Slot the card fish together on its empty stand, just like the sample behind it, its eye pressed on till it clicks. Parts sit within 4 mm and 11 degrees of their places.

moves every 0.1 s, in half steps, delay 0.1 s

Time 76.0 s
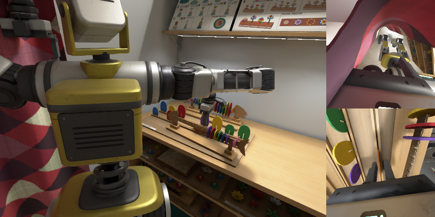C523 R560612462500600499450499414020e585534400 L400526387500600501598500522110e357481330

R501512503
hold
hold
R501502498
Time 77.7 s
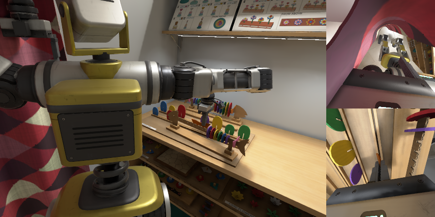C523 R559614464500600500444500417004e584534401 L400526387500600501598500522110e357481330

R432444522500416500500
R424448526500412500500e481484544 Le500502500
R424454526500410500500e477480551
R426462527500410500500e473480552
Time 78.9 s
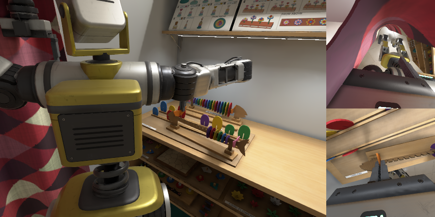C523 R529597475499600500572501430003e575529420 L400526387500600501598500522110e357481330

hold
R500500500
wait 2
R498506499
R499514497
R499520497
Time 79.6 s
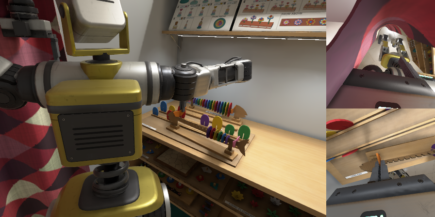C523 R529598475499600500572501430003e575530420 L400526387500600501598500522110e357481330

R500524500
R500532500
R500536500
R500528500
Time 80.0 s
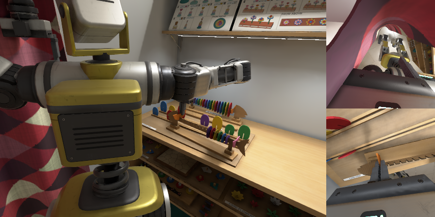C523 R529603475500600500572500430003e574531421 L400526387500600501598500522110e357481330

R499516502
hold
hold
R500504500
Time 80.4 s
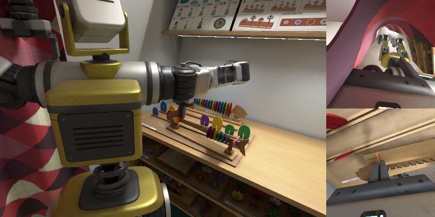C523 R529607474499600500572501430003e574532422 L400526387500600501598500522110e357481330

hold
hold
R500504500500500500510
R500504500500500500506
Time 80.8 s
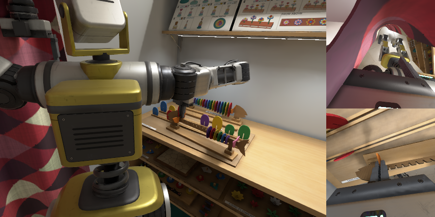C523 R529607474499600500572501430003e574532422 L400526387500600501598500522110e357481330

hold
hold
R500498500
R500476500
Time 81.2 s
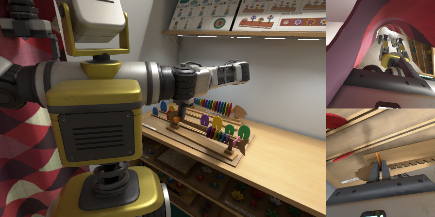C523 R529608474500600500572500430008e574532422 L400526387500600501598500522110e357481330

R500450500
R500440500
R500446500498500499512
R489462513500510500500
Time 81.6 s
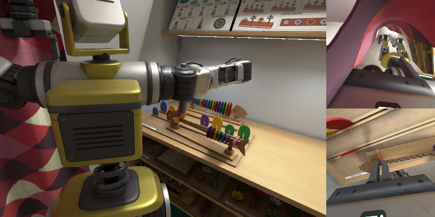C523 R529598474499600500572501430009e575530420 L400526387500600501598500522110e357481330

R476480530501522503500e482486524
R456494553504544508500e465486543
R435504576505566510500
R426514585504580514500
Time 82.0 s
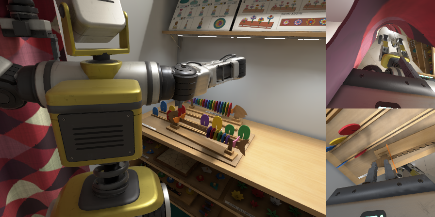C523 R523594481497600502558503419020e571528425 L400526387500600501598500522110e357481330

R425520589503584516500
R425526589503586518500
R425528589502586520500
R425532587500584521500
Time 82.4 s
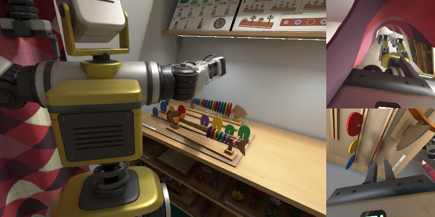C523 R505599502488599509491508401020e556529439 L400526387500600501598500522110e357481330

R425534587497578522500
R439536571496560518500
R459534550498540512500
R481528527500522506500
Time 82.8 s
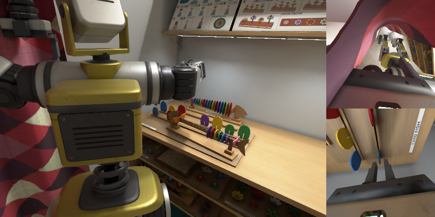C523 R491606519480597514443501418020e537536448 L400526387500600501598500522110e357481330

R495520509
hold
R500504500
hold
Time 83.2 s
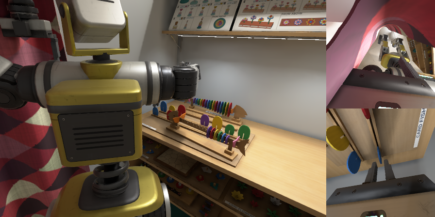C523 R489609521479597516438500422020e532539450 L400526387500600501598500522110e357481330

hold
R501516498
R503532499
R502530501
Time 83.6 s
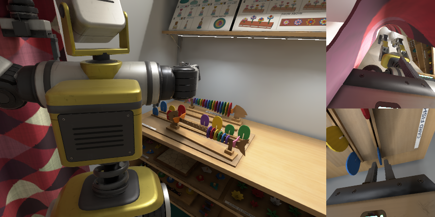C523 R489612521480597516438500422020e532540450 L400526387500600501598500522110e357481330

R500518500500500500480
R500510500
hold
hold
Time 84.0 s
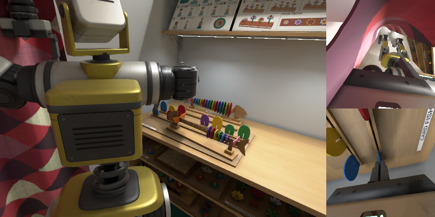C523 R489615521479597516438500422003e530543450 L400526387500600501598500522110e357481330

R500500500
R500478500
R503452497
R514436483501494498500
R530438466501486498500e562452482
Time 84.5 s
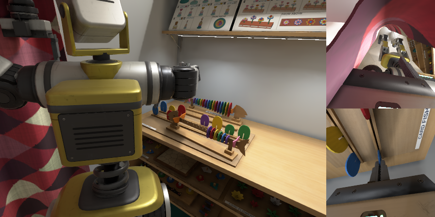C523 R489610521480597516438500422003e532540450 L400526387500600500598500522110e357481330

R553440439499476497500
R571442418497464495500
R578446408496452494500
R580450404496446494500
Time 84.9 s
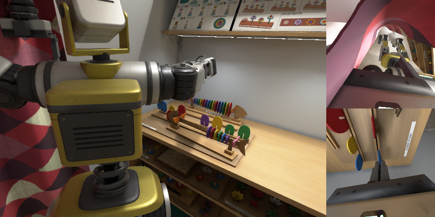C523 R500597509480597513452502412003e550530443 L400526387500600500598500522110e357481330

R580452404497444495500
R580456404497444497500
R580462404497442497500
R579470406496442499500
